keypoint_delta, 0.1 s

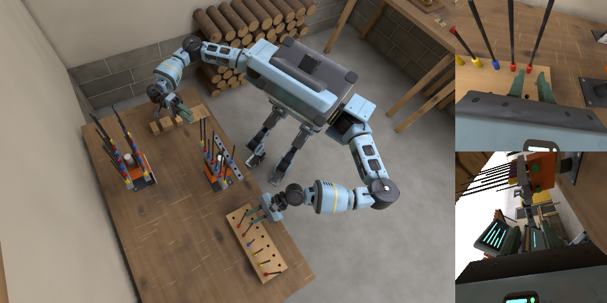R -105 937 670, 82 0 -57, 0 100 0, 44. L 164 1031 236, -76 57 -33, -39 0 92, 26. Base. Camera 1876, 6 88 47, 100 -7 0

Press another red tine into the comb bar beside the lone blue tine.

R500501500500500500500500500 L486518490499500499499500499 B500500500
